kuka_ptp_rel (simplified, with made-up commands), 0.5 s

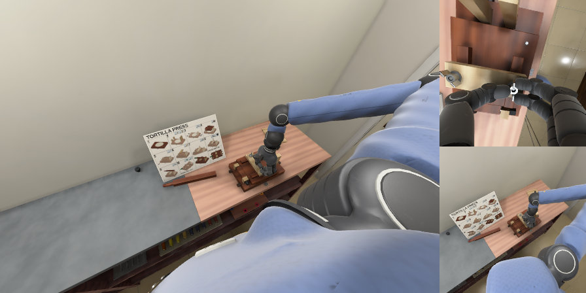R joints 97 85 -123 136 -71 -18 -45, 396 -481 985, 0 0 -100, -100 -4 0, 5, tips 0 -15 158, 15 12 160, -15 12 161. Torso joints 891. Base. Head -30 49. Camera 121 -49 1704, 57 -32 -75, -50 -87 0

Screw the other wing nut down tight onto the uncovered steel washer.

PTP_REL {A1 -3.49, A2 0.31, A3 3.73, A4 0.05, A5 -0.46, A6 -0.16, A7 52.11}
GRIP(0.0)
